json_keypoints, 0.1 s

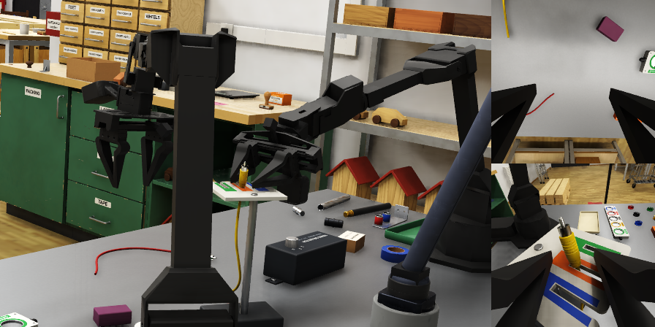R 225 130 209, -1 92 -39, 100 1 0, 38. L 391 202 190, 3 8 -100, 4 100 9, 66. Camera -430 1136 479, 54 -82 -20, -82 -56 9
{"right": {"points": [226.2, 19.8, 256.7, 196.5, 129.8, 209.3, 254.2, 130.2, 209.3]}, "left": {"points": [387.5, 191.7, 309.5, 393.0, 244.7, 193.7, 389.9, 159.1, 186.3]}}

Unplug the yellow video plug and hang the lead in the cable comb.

{"right": {"points": [228.7, -1.2, 271.4, 189.4, 108.9, 224.7, 266.2, 109.7, 224.8]}, "left": {"points": [387.5, 191.7, 309.4, 392.9, 244.7, 193.6, 390.0, 159.0, 186.2]}}
